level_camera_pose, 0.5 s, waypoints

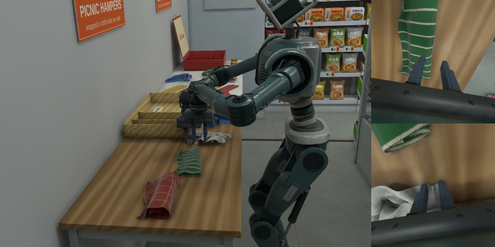R -9 692 1692, 0 100 -1, -99 0 14, 21. L 32 595 1479, 0 100 0, 99 0 -14, 32. Base. Camera 706, -1 34 94, 100 4 0
R498673673500600499401500514021 L508649620500600500599500486032 B500500500

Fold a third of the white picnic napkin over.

R498674673501600498401501514006
